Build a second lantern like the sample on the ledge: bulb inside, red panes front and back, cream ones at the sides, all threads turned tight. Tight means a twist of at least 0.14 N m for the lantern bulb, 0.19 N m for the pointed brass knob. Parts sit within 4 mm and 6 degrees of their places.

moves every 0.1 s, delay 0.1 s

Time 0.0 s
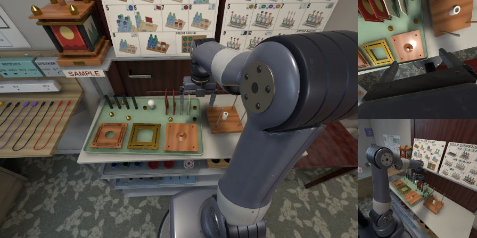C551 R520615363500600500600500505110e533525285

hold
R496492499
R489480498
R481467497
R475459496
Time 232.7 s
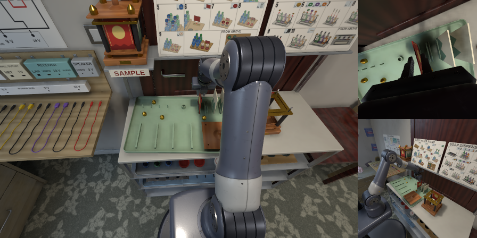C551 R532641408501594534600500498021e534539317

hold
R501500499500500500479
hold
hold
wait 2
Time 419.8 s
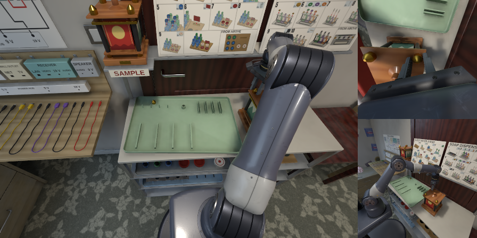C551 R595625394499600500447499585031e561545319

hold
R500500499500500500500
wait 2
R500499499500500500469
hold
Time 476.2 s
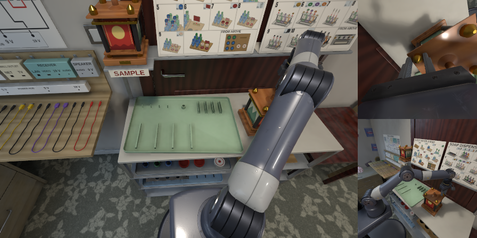C551 R625625396500600500486500401031e577560326

R500500499500449500500
R499500499499447500500
R499499499500447500500
R499499499500447500500
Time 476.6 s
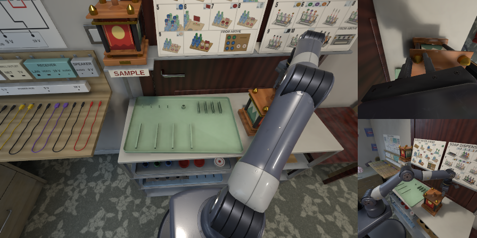C551 R625625396500600500558500419031e578561326

R500499498500447500500
R500499499500447500500
R500499499500447500500
R500499499500447499500
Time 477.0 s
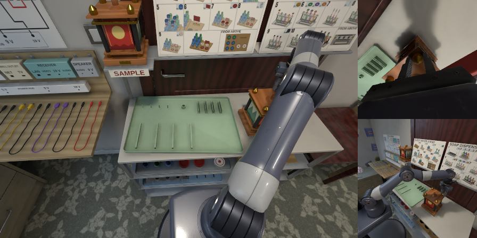C551 R625625396500600500599500484031e578561326

R499499499500446499500
R499499499500447500500
R500499499500447500500
R500499499500447500500
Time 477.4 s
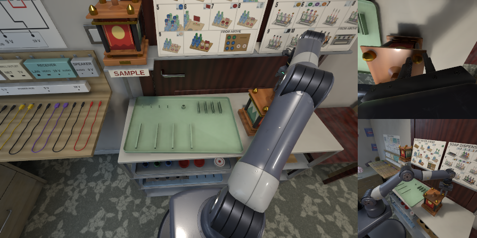C551 R625625396500600500580500559031e578561326

R499499499500447500500
R499499499500448500500
R500499499500447500500
R500499499500447499500
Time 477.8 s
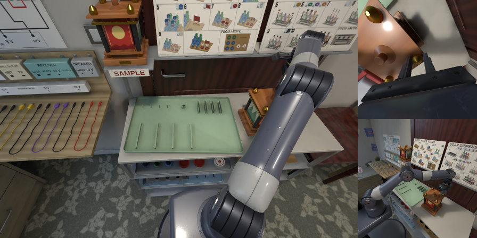C551 R625625396500600500514500599031e578561326

R500499499500447499500
R499499499500451500500
R500499499500468500500
R500499499
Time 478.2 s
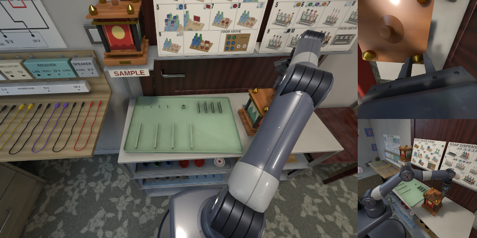C551 R625625396500600500444500583031e578561326

hold
hold
R499499499500500500469
hold
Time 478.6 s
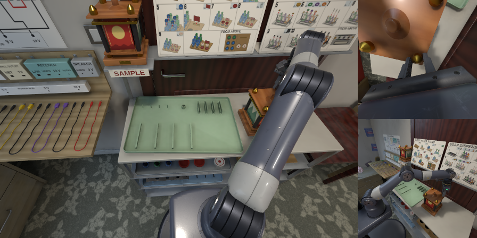C551 R625625396500600500440500580028e578561326

hold
hold
R499499500501512500500
R500499500501534500500
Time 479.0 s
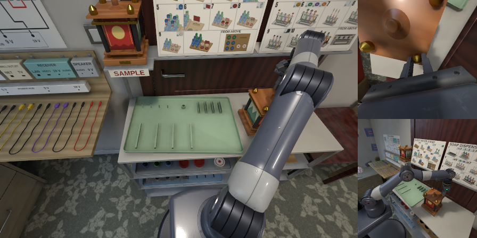C551 R625625396500600500446500584024e577561326

R500499500501550500500
R499499500501555500500
R499499500501556500500
R499499500501555501500
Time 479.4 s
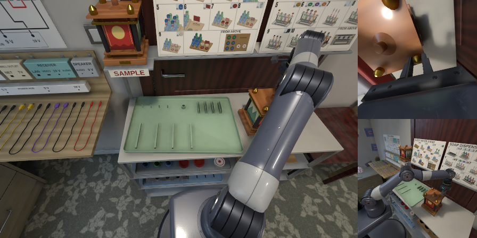C551 R625625396500600500521500598024e577561326

R499499500501555501500
R500499500501555500500
R500499500500555500500
R499499500500555500500
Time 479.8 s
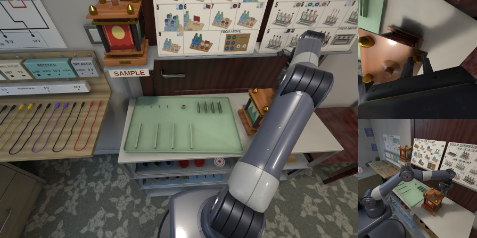C551 R625625396500600500586500551024e578561326

R499499500500556500500
R500499499500556500500
R500499498500543500500
R499499498500522500500
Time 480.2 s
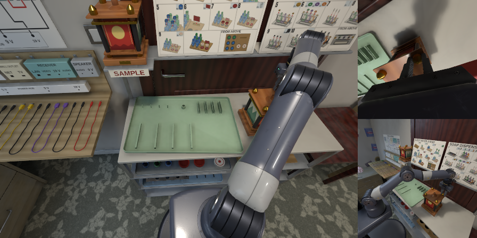C551 R625625396500600500598500479024e578561326

hold
hold
R499499499501515500500
R499499499501530500500
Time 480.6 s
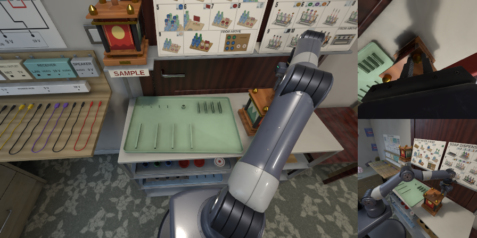C551 R625625396500600500594500466024e578561326

R499499499500535500500
R499499499500533500500
R499499499500520500500
R499499499500508500500
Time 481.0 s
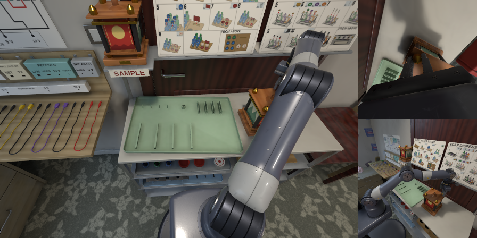C551 R625625396500600500571500430023e578561326

hold
hold
R499499499500523500500
R499499499501541500500
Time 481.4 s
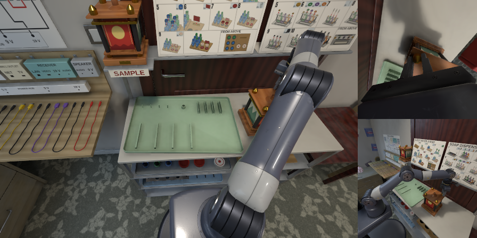C551 R625625396500600500561499421024e578561326

R499499499501532500500
R499499499500512500500
hold
hold
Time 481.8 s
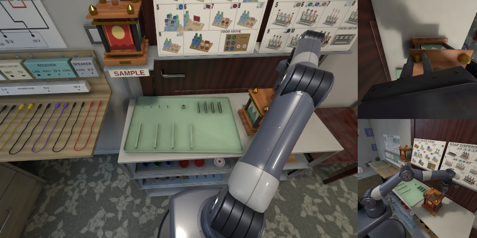C551 R625625396500600500537500407024e578561326

R499499500500500500510
hold
hold
hold
hold
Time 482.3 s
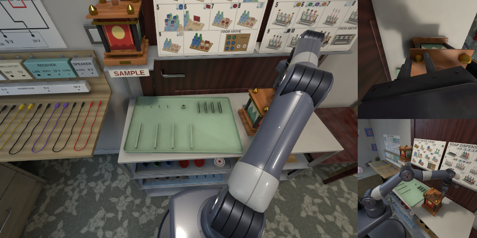C551 R625625396500600500537500407034e578561326

hold
R500487498
R502475496
R511472486
R522477473
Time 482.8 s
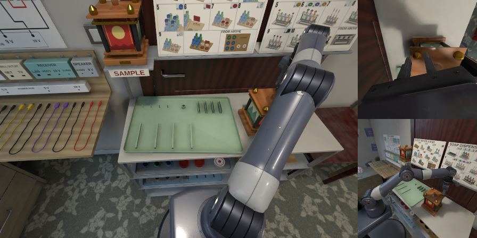C551 R627617394500600500537500407034e578559325

R530481463
R532485460
R534489459
R534493458
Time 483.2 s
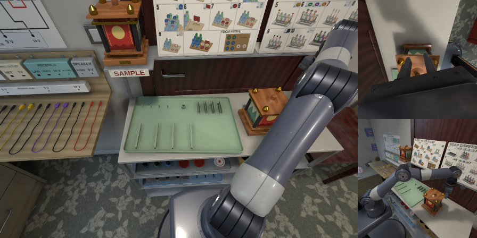C551 R641610378500600500537500407034e583554315

R534500458
R533507460
R527510468
R520507476
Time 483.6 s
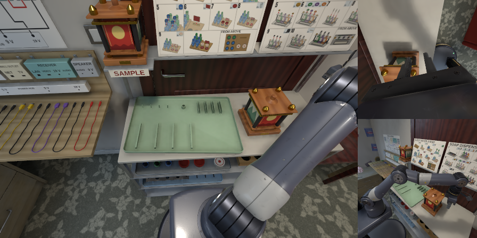C551 R654613361500600500537500407034e589552308

R510504486
R503501495
hold
hold
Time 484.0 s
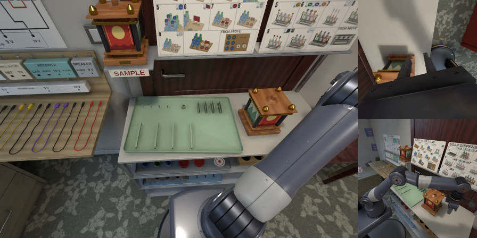C551 R657614358500600500537500407034e590552306

hold
hold
hold
R499499499
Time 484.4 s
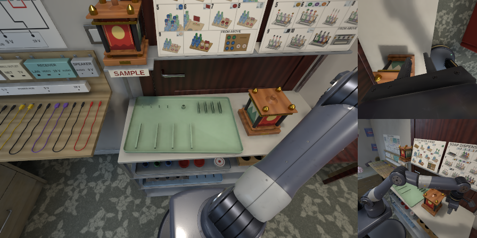C551 R657614358500600500537500407034e590552306

hold
hold
hold
hold
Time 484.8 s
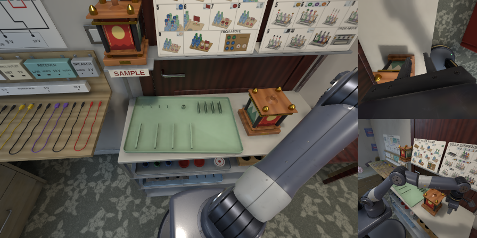C551 R657614358500600500537500407034e590552306

done
